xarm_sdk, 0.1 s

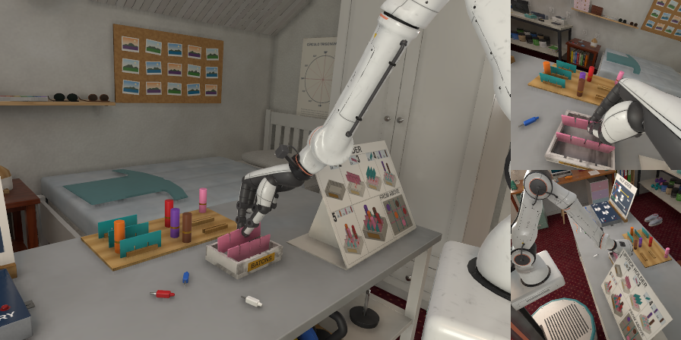R 613 -83 78, 17 32 -93, 93 -37 4, 0, tips 21 57 176, 23 75 178, 9 64 89, -14 61 79, -31 60 72. Base. Camera 182 628 432, 49 -84 -24, -86 -51 7
arm.set_servo_cartesian([613.0, -83.2, 77.9, 177.4, -20.9, 69.0])
arm.set_gripper_position(0)
arm.move_thumb(21.2, 56.6, 176.4)
arm.move_index(23.3, 75.0, 178.4)
arm.move_middle(9.2, 63.9, 89.2)
arm.move_ring(-14.3, 61.4, 79.5)
arm.move_little(-31.1, 59.7, 71.9)
base.move(0.0, 0.0, 0.0)

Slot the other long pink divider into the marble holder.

arm.set_servo_cartesian([612.7, -84.9, 72.1, 177.6, -21.9, 68.9])
arm.move_thumb(23.5, 71.5, 171.6)
arm.move_index(26.3, 59.4, 172.9)
arm.move_middle(9.2, 63.6, 89.0)
arm.move_ring(-14.7, 61.1, 79.6)
arm.move_little(-30.3, 59.4, 72.3)
base.move(-0.2, 0.2, 0.0)
